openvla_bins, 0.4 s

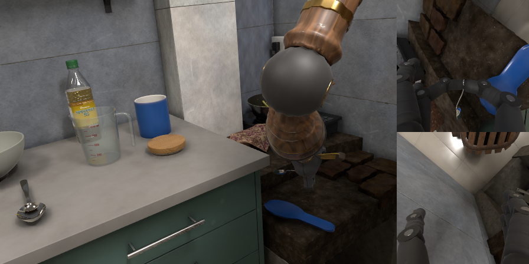R 831 202 914, 11 93 34, -97 2 24, 126, tips 0 -75 145, 23 74 147, 0 74 147, -23 74 147. L 337 122 968, 43 46 78, -22 89 -40, 0, tips 0 9 128, 23 -77 145, 0 -4 129, -23 -78 145. Camera 613, -11 -94 -34

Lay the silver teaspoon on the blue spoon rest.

128 128 128 128 128 128 255 128 128 128 128 128 128 128 128 128 128 128 128 126 162 105 115 146 158 0 128 128 128 128 128 128 128 128 128 128 128 128
